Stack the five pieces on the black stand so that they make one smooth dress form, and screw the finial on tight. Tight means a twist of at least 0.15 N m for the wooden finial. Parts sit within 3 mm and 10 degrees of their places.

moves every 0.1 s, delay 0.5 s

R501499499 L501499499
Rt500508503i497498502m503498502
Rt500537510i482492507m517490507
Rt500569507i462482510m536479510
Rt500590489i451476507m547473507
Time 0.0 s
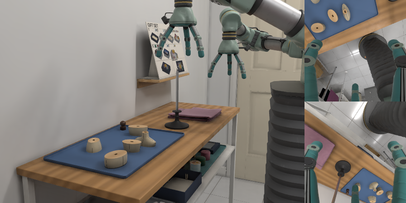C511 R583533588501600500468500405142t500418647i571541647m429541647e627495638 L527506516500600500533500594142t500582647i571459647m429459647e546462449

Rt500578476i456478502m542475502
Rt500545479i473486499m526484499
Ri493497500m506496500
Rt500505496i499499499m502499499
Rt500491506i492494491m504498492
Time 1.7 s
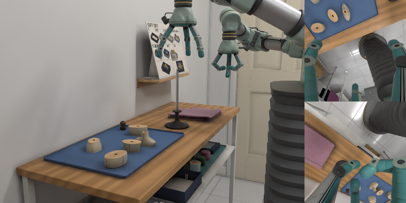C511 R583533588501600500468500405011t500503646i515509609m483509611e627495638 L527506516500600500533500594142t500582647i571459647m429459647e546462449

B530489433
B533487425
B535487421
B535487420
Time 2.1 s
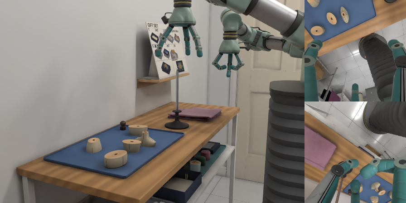C511 R585532591501600500464500407010t500500647i516510608m483510608e630495641 L526506521500600501536499593142t500582647i571459647m429459647e542462454

B534487423
B532488428
B528489436
B523492447
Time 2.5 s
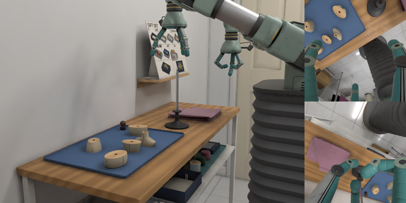C511 R592533611501600500448500414010t500500647i516510608m483510608e646495651 L522507552500600500552500585142t500582647i571459647m429459647e527462483

B518494461
B511497476
hold
hold
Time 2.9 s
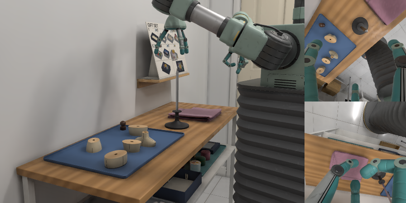C511 R609533634500600499429500429010t500500647i516510608m483510608e673495660 L527506593500600500571500570142t500582647i571459647m429459647e514462528

hold
hold
hold
R500500501 L493504487t500498500i498501500m502501500
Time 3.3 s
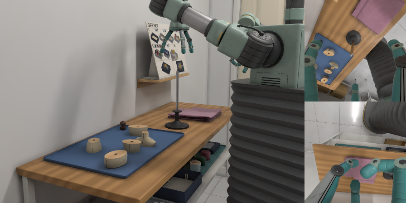C511 R617533642500600499423500436010t500500647i516510608m483510608e681495661 L531507610500600500578500563142t500582647i571459647m429459647e512461542

L486508470t500490500i491505500m509505500
L476513448t500488500i490506500m510506500
L469516434t500489500i490506500m510506500
L465520424500499500500t500493500i491505500m509505500
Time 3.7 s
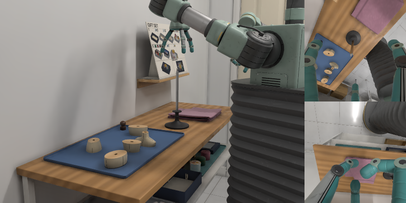C511 R617532641500600500423500436010t500500647i516510608m483510608e681495661 L531506609500600501578500563142t500582647i571459647m429459647e512462542

L464524421500497500500t500494500i490506500m510506500
L464528422500494500500t500495500i490506500m510505500
L464531425500490500500t500494500i490505500m510505500
L465535429499487500500t500493500i496502500m504502500
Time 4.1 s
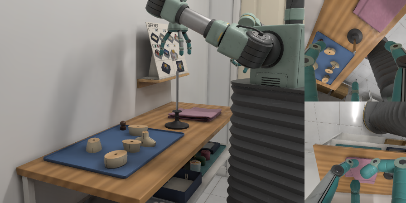C511 R617533642500600499423500436010t500500647i516510608m483510608e681495661 L528509603500600500578500563130t500573647i563464647m437464647e508463535

L467537430499485500500t500492500i496502500m504502500
L468539430499484500500i500501500m500501500
L468540429499483500500i490506499m510506499
L467540430499482500500t500501500i499501500m501501500
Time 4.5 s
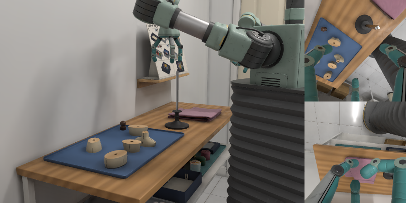C511 R617533641500600499423500436010t500500647i516510608m483510608e681495661 L517516579500600501576499565107t500564647i552470647m448470647e499470511

L467540430500481500500t500500499i498501500m502501500
L467541430500480500500t500497500i504498500m496498500
L468543429500480500500t500497500m498499500
L468543428499481500500
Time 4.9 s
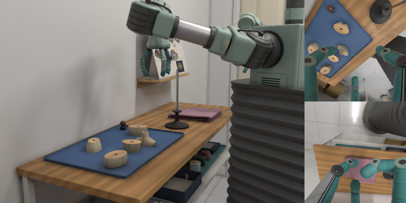C511 R617533641500600499423500436010t500500647i516510608m483510608e681495661 L505527557500600501565499576093t500556647i546473647m454473647e496481487

L468542428499481500500i501499500
L468542429499482501500
L469542430499482501500
L470543432499484501500e531524466
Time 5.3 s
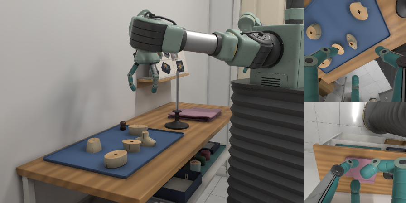C511 R617533641501600499423500436010t500500647i516510608m483510608e681496661 L494541535500600501549499587088t500555646i544475647m456475647e500494464

L472543435499485501500
L476539445500488501500
L482533457500490501500
L489521473
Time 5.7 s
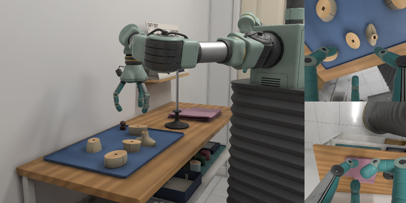C511 R617533641501600499423500436010t500500647i516510608m483510608e681496661 L484555512501600501529499596089t500553647i545474647m455474647e510505447

hold
hold
hold
L502499500
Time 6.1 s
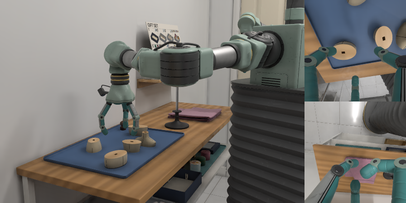C511 R617533641501600500423500436010t500500647i516510608m483510608e680495661 L474569491500600501513499599089t500553647i545474647m455474647e520512437

hold
L501503500
L500511501
L499520501
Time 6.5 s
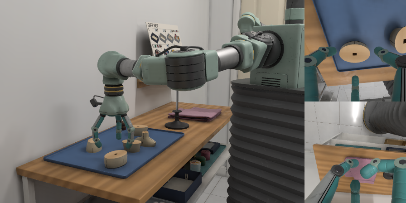C511 R617533641501600500423500436010t500500647i516510608m483510608e681496661 L471574485500600501508499600089t500553647i545474647m455474647e522514435

L499526501e495503505
L500527500e496506505
L500524500500500500500e496502504
L501518499
hold
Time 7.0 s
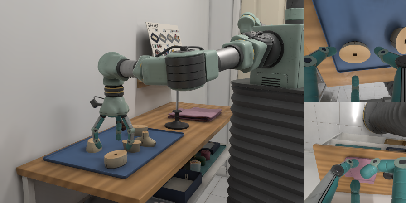C511 R617533641501600500423500436010t500500647i516510608m483510608e680495661 L471576485500600501508500600089t500553647i545474647m455474647e522514435

hold
hold
hold
hold
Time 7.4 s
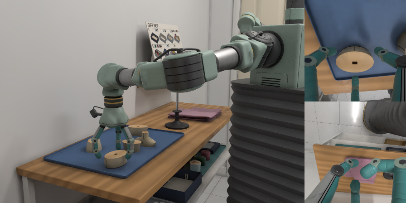C511 R617533641501600500423500436010t500500647i516510608m483510608e680495661 L471584485500600500508500600089t500553647i545474647m455474647e521515436

hold
hold
L502497500
hold
hold
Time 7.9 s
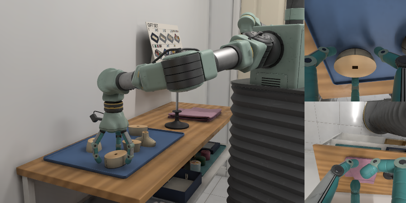C511 R617533641501600500423500436010t500500647i516510608m483510608e680496661 L471587485500600500508500600089t500553647i545474647m455474647e521515436

hold
Lt500497500i497502500m503502500
Lt500495500i496503500m504502500
Li496503500m504502500
Lt500495500i496502500m504502500
Lt500495500i495502500m504503500
Lt500495500i495502500m504503500
Lt500495500i496502500m504503500
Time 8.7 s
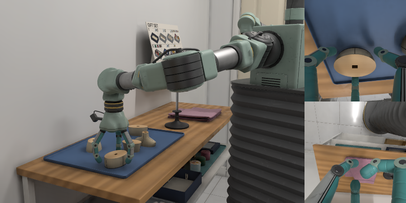C511 R617533641501600500423500436010t500500647i516510608m483510608e680496661 L471587485500600500508500600084t500550647i544475647m457475647e521515436

Lt500495500i496503500m505502500
Lt500495500i496503500m505502500
Lt500495500i496503500m505502500
Lt500497499i496502499m504503499
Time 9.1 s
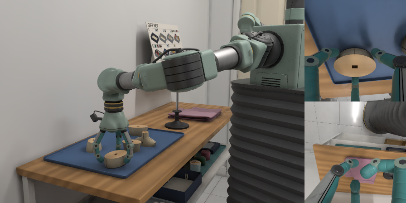C511 R617533641501600500423500436010t500500647i516510608m483510608e680496661 L471587485500600500508500600075t500545647i539477647m461478647e521515436

Lt500492498i490505497m511507497
Lt500487496i483508495m517511494
Lt500486496i483509495m518511494
hold
Lt500488497i484506496
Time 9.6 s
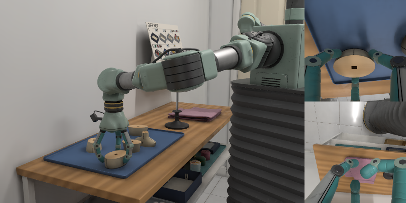C511 R617533641501600500423500436010t500500647i516510608m483510608e680496661 L471587485500600500508500600065t500540647i536480647m465479647e521515436

Li484504496
Li484503496
hold
hold
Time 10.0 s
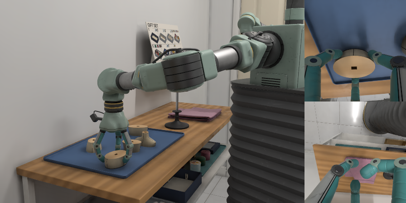C511 R617533641501600500423500436010t500500647i516510608m483510608e680496661 L471587485500600500508500600062t500538646i534483646m465480647e521515436

L502496500
L501493500i484503496
L501486500
L501479499
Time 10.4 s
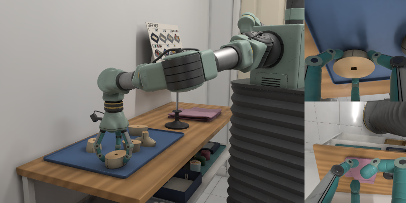C511 R617533641501600500423500436010t500500647i516510608m483510608e680496661 L471587485500600500508500600061t500537646i533483646m464480646e521515436

L502471499
L502465499i484503496
L502464500
L501467500
L501477500
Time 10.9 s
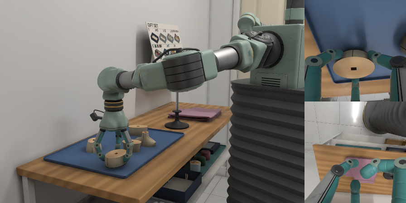C511 R617533641501600500423500436010t500500647i516510608m483510608e680496661 L471586485500600500508500600061t500537646i533482646m464480646e521515436

L501486500i484502496
hold
hold
hold
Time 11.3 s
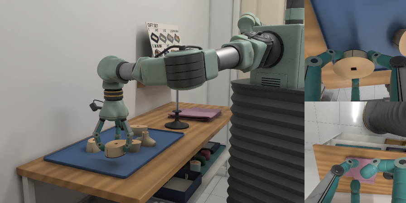C511 R617533641501600500423500436010t500500647i516510608m483510608e680496661 L471575485500600501508499600061t500537646i532481646m463480646e522513435

R491500494497503510500 L508491511t500491498
R479502488493505520500 L516482524e492500508
R464505482489508530500 L525470541500499500500
R454508479486510535500 L531461553
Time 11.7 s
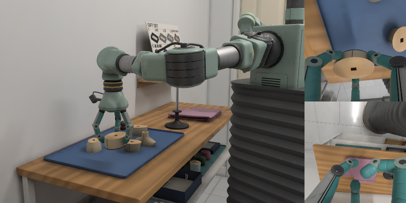C511 R617533641501600500423500436010t500500647i516510608m483510608e680496661 L471571485500600500508500600061t500536646i532480646m463480646e522512435

R447510475483511538500 L535455561
R443512473481511540500 L539452566499499499500
R442513472479510541500 L540449569i485503497m521510495
R442513472477509542500 L542448570
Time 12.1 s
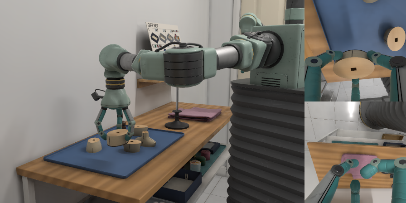C511 R613533639489599496422489439010t500500647i516510608m483510608e681499661 L473568488500600500508500600061t500536646i532480646m463480646e521512436

R441513472476508542500 L542447570500499499500
R440513471476507542500 L543448569
R440513471476506541500 L543449569500498499500t499492498m521510494e472457567
R440513471478505539500 L543450568
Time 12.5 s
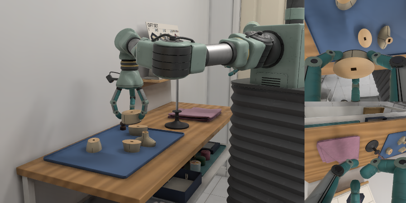C511 R595536631451585483428449453010t500500647i516510608m483510608e681519660 L483555508500600500507500600061t500536646i532480646m463480646e514508442

R441512473481503537500 L543452570
R442510475486502533500 L544455571
R449506479491501524500 L546461574500499499500
R458502484 L548467575
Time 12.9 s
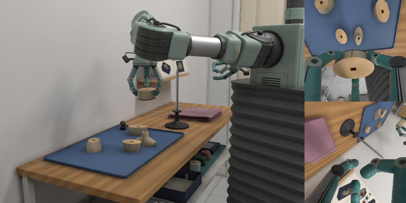C511 R572540620416544469461410479010t500500647i516510608m483510608e678556646 L498537533501600499505501600062t500536646i532480646m463479647e500494464

R474500490 L549474576
R487498494 L549479575
R497499497 L545486571501499500500
L540492564
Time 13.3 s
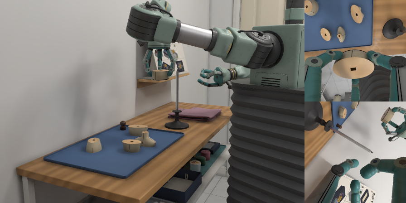C511 R555542613406508467492400496010t500500647i516510608m483510608e670576628 L509524552501600499504501600062t500536646i532480646m463479647e496483482

L532496551
L524499538
L514499522t499493498i485503496m521509494
L507499511
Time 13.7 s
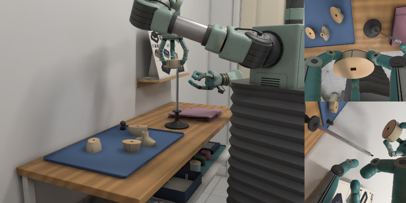C511 R546543610406500467500400499010t500500647i516510608m483510608e660581620 L523516576501600498504502600062t500536646i532480646m463479647e497474510

L503499503500500500500
hold
L501499499
hold
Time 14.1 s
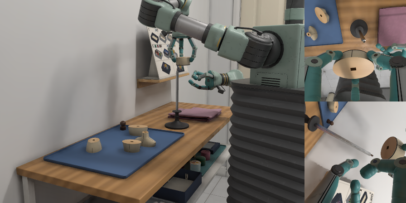C511 R546543610406500467500400499010t500500647i516510608m483510608e660581619 L533515593501600499503501600062t500536646i532480646m463479647e502471530

hold
hold
R501497499 L501499498
hold
R502497499
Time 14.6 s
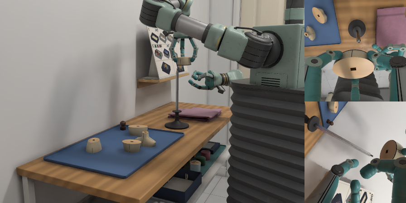C511 R546543610406500467500400499010t500500647i516510608m483510608e660581619 L534515595501600499503501600062t500536646i532480646m463479647e503471533

hold
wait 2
L498499505500512500500
L495499510500525500500
L491500517500540500500
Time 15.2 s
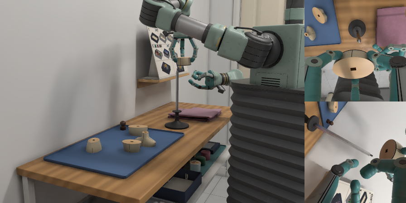C511 R546542610406500467500400499010t500500647i516510608m483510608e660581620 L534515594501600499503501600062t500536646i532480646m463479647e503471533

L490501520500547501500t499493499i484503496m522509494
L490502519501545501500
L492504516501536501500
L494504510501523500500
L496504505
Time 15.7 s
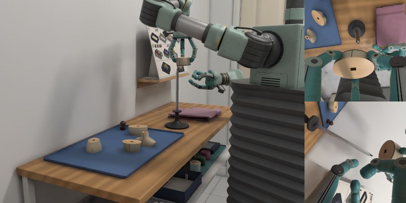C511 R546542610406500467500400499010t500500647i516510608m483510608e660581620 L533516596501600499512501599062t500536646i532480646m463479647e504471534

L499502502
hold
hold
hold
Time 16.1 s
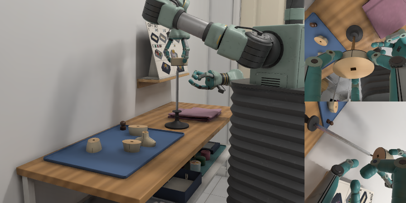C511 R546542610406500467500400499010t500500647i516510608m483510608e660581620 L530517602500600498556501583062t500536646i532480646m463479647e506468537

L500501499
L500503498
L500507498
L501508498
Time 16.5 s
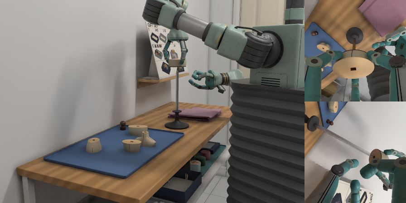C511 R546542610406500467500400499010t500500647i516510608m483510608e660581620 L529518604500600499564501577062t500536646i532480646m463479647e506469538

L501507499
hold
hold
hold
hold
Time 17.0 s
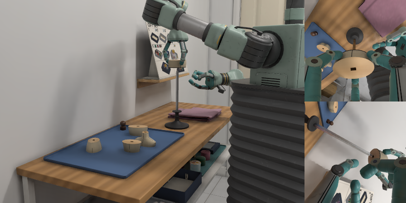C511 R546542610406500467500400499010t500500647i516510608m483510608e660581620 L529519603500600499564501577062t500536646i532480646m463479647e506470538

R495495495 L501500499t499493498m522508494
R489492492e485498501 L500502498
R483488488e478497500 L500506498
R482487488e476496500 L500510498
